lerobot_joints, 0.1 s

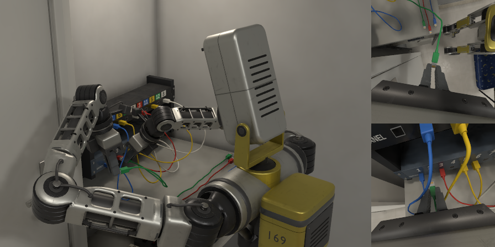R joints 89 34 -80 100 56 -78 60, 574 -102 111, 64 9 -77, 13 -99 0, 13. L joints 108 45 -74 102 120 -104 -41, 378 146 226, -7 -23 -97, -95 31 0, 10. Torso joints 324. Base. Camera -525 983 832, 58 -73 -37, -78 -63 0
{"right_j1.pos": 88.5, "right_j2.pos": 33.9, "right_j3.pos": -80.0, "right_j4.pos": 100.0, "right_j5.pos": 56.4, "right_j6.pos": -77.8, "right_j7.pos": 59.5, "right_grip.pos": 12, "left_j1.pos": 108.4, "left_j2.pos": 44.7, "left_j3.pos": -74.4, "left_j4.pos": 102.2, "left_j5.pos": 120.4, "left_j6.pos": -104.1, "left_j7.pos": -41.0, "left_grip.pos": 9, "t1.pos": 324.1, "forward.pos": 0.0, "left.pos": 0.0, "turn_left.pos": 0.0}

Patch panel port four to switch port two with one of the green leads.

{"right_j1.pos": 86.4, "right_j2.pos": 31.5, "right_j3.pos": -80.5, "right_j4.pos": 93.6, "right_j5.pos": 54.5, "right_j6.pos": -74.4, "right_j7.pos": 57.0, "right_grip.pos": 0, "left_j1.pos": 108.4, "left_j2.pos": 44.8, "left_j3.pos": -74.4, "left_j4.pos": 102.3, "left_j5.pos": 120.3, "left_j6.pos": -104.0, "left_j7.pos": -41.0, "left_grip.pos": 0, "t1.pos": 324.8, "forward.pos": 0.1, "left.pos": 0.0, "turn_left.pos": 0.0}
